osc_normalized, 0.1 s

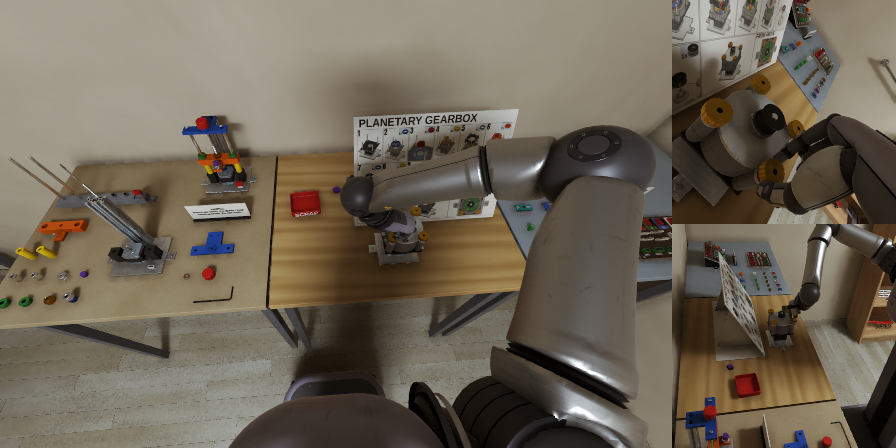R 435 -164 128, 0 0 -100, 5 -100 0, 11, tips 11 22 105, 13 54 105, 6 36 54, -8 34 49. Base. Camera 121 -6 669, 55 -4 -83, -7 -100 0

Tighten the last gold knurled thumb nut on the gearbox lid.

[-0.001, -0.003, 0.000, -0.001, 0.001, -0.359, 1.00, 0.005, 0.001, -0.006, -0.001, 0.007, -0.003, 0.000, 0.000, 0.000, 0.000, 0.007, -0.003, 0.000, 0.000, 0.000]
